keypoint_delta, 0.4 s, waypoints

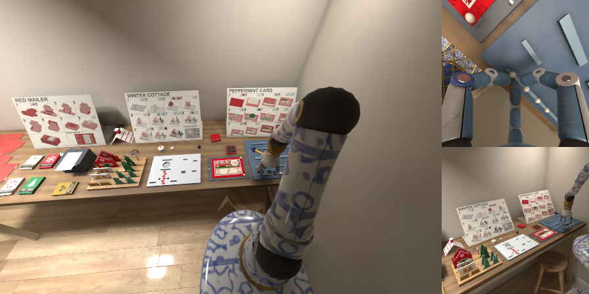R 229 681 427, -1 100 3, 90 0 43, 17, tips 0 -17 133, 15 8 133, -14 8 133. Base. Head -5 49. Camera 726, 0 76 65, 100 0 0

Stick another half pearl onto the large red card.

R621507502498500498501499512t500500500i500500500m500500500 B500500500
